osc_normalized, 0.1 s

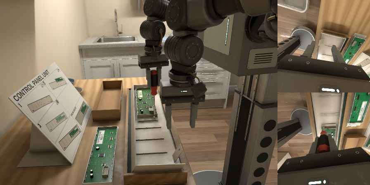R 409 42 211, -2 0 -100, 100 4 -2, 28. L 408 344 200, -1 0 -100, 99 -15 -1, 55. Base. Camera 609 842 516, -16 -91 -38, -98 18 -3

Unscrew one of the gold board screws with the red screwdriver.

[0.003, 0.000, -0.002, 0.001, 0.002, -0.358, 1.00, 0.000, 0.000, 0.000, 0.000, 0.000, 0.000, 0.01, 0.000, 0.000, 0.000]
